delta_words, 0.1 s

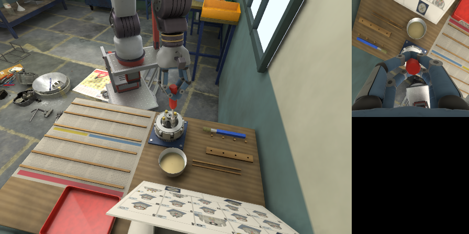R 15 372 408, 8 96 -25, -95 0 -30, 0, tips 20 -5 144, 18 4 146, -18 13 147, -18 4 140. Camera 626, 4 77 64, 100 -5 0

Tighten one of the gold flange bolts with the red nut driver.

R right 1 up 5 near 6 tipnear 4 cw 2 tipright 2t499489502i500511500m500502499r500480506
